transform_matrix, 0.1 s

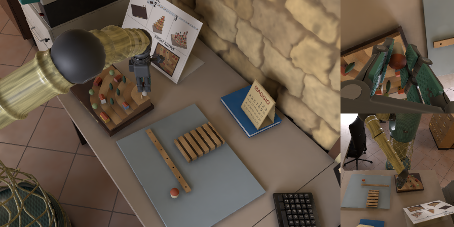R 804 -49 157, 0 -1 -100, -51 -86 1, 23. Base. Camera 427 -886 1217, 30 51 -81, 86 -51 0
matrix: 0.862 -0.506 0.001 0.804 -0.506 -0.862 -0.009 -0.049 0.005 0.007 -1.000 0.157; gripper: 0.023
base: 0.000 0.000 0.000

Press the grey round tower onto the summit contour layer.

matrix: 0.862 -0.506 0.004 0.804 -0.506 -0.862 -0.007 -0.048 0.007 0.004 -1.000 0.155; gripper: 0.000
